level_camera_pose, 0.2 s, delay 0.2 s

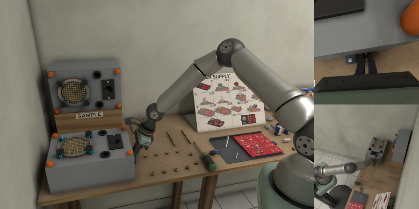R -79 655 810, -40 91 -8, -19 0 98, 8. Base. Camera 670, 2 45 89, 100 -4 0
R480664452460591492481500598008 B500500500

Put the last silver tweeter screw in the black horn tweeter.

R483652450468595500475491597000
